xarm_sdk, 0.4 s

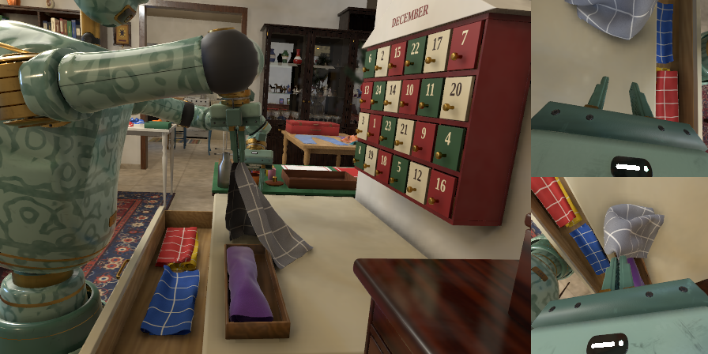R 462 -15 972, 11 5 -99, 98 -19 10, 4. L 518 212 840, -8 -57 -82, -99 15 -2, 38. Base. Camera 414 -885 1118, 12 97 -21, 99 -11 6
right.set_servo_cartesian([461.9, -15.1, 972.2, 174.4, -4.0, 79.3])
right.set_gripper_position(27)
left.set_servo_cartesian([518.2, 211.6, 839.6, -178.9, -35.3, -99.6])
left.set_gripper_position(292)
base.move(0.0, 0.0, 0.0)

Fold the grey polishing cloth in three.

right.set_servo_cartesian([472.1, -11.9, 1023.0, 172.7, -2.0, 83.9])
right.set_gripper_position(43)
left.set_servo_cartesian([504.8, 198.3, 849.9, -179.4, -47.8, -95.0])
